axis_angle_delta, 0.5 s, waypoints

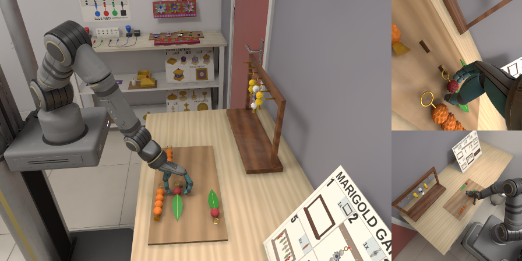R 431 -189 25, -1 -23 -97, 100 -4 0, 40, tips 12 13 104, 18 66 105, 3 66 105. Base. Camera 449 -884 703, 6 84 -55, 100 -8 -2

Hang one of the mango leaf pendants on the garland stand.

position: 0.0 0.0 -0.1; rotation: -0.59 -0.52 0.62 0.1; gripper: 2.8; thumb: 0.1 0.3 0.0; index: 0.0 -0.3 0.0; middle: 0.0 -0.2 0.0
